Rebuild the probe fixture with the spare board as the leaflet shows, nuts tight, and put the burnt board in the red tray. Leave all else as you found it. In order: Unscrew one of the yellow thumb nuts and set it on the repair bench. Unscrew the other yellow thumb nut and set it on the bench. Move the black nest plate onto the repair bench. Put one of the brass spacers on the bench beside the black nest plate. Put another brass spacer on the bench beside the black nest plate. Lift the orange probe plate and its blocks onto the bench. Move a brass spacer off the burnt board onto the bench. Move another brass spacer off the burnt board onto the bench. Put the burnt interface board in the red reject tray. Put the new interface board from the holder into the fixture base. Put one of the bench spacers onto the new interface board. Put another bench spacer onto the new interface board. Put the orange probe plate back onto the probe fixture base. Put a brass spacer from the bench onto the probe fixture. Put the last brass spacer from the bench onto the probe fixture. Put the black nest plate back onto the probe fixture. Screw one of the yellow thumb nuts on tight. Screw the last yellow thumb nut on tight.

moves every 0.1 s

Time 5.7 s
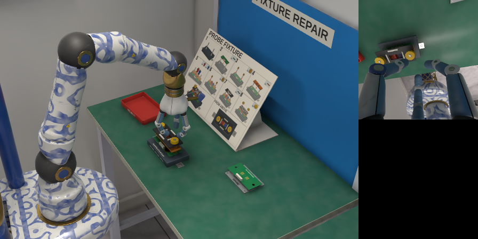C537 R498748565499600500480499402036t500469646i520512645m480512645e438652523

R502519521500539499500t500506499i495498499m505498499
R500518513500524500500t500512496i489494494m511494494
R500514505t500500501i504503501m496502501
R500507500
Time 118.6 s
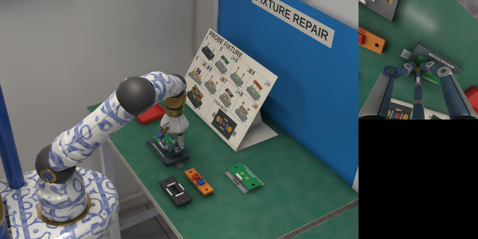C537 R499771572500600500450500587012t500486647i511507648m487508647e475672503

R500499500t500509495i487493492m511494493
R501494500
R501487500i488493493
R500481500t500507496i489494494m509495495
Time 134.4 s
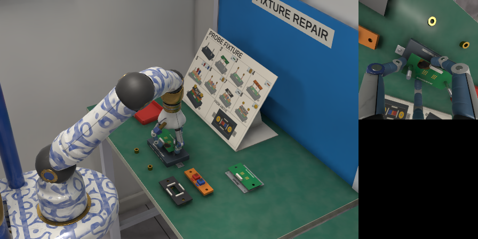C537 R497769576500600500450500587060t500464647i533519646m466519646e475671507

R500477500
R501477500
R500478500
R500478501
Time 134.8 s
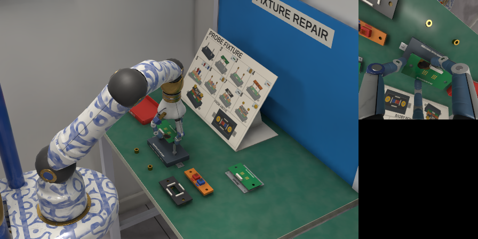C537 R497759576500600500450500587059t500464647i533519646m466519647e471668505

R498478506
R494481514500499500500
R489490526
R486498535500498500500
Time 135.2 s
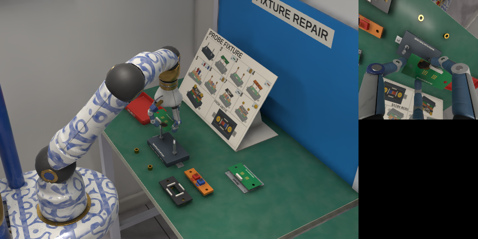C537 R493752584500600500449500586059t500464647i533519646m466519647e469666509

R482503545500498500500e512512533
R479505552500498500500
R477506556500497500500
R476506556501497500500
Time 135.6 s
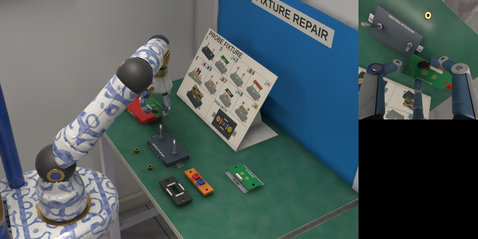C537 R484755607500600499446501584059t500464647i533519646m466519647e473672527

R476509555501497500500
R478512555501497499500e499525548
R479515553501498499500
R480517549501498500500
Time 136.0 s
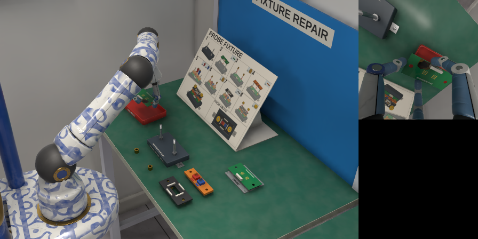C537 R474760630499600499443501582059t500464647i533519646m466519647e472683548

R483518540502498500500
R488519529i497498499m504500499
R494518517501499499500
R498515507
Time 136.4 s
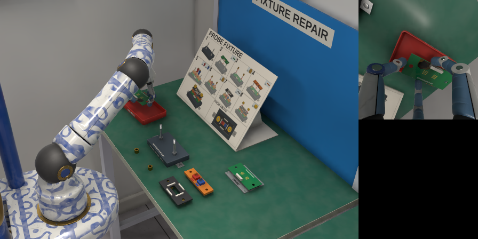C537 R469768641500600499441501581060t500464647i534519646m467520646e468692561

R500509501
hold
R500500500501500500500
R500499500
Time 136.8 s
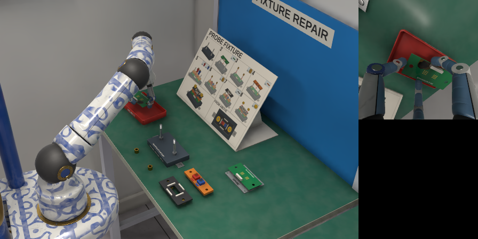C537 R469770641500600500441500581060t500464647i534519646m467520646e468693561

hold
hold
R500504500497500498500i495499500m503498500
R500509501494500496500
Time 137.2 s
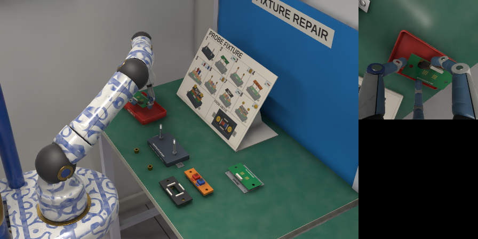C537 R469771641502600497441504581060t500464647i534520646m467520646e467693562

R500512502491500493500
R501513502490500492500
R500512501492500494500
R500509501496500497500
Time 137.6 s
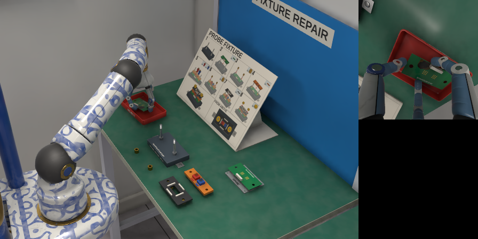C537 R470776642511598485442519579060t500464647i533520647m466520647e461699571

R500504500498500498500
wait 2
R500500500t500501499i497498499
Rt500501500i499499500m501500500
Rt500499500i501500500m499500500
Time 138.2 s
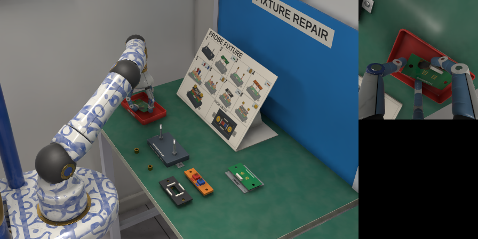C537 R470777642512598484443520579060t500464646i533520647m466520647e460700572

Rt500499500i501501500m499501500
Rt500498500i502501500m498501500
Rt500497500i502502500m498502500
Rt500496500i503502500m497502500
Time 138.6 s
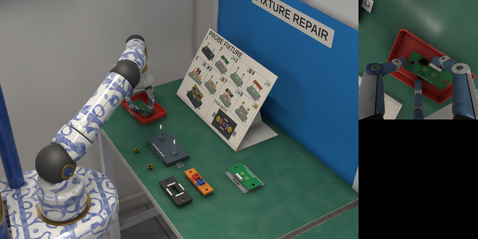C537 R470777642512598484443520579064t500462647i535521647m464521647e460700572

Rt500496500i502501500m499501500
hold
hold
hold
R500496500
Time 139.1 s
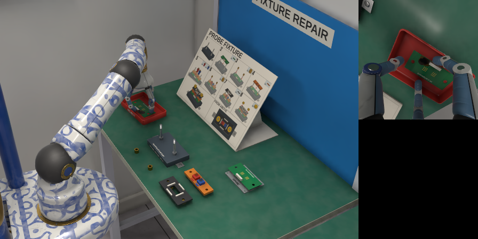C537 R470777642512598484443520579069t500458646i537522647m463522647e460700572

R500491500
R500485500
R500482500
R500484500
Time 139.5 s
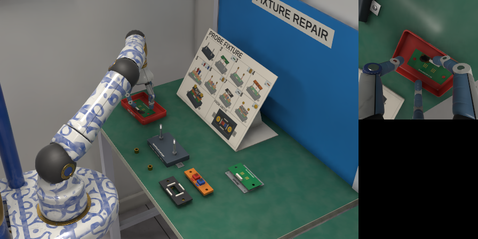C537 R470771642512598484443520579069t500458646i537522647m463522647e459698572

R500489500
R500494500
hold
hold
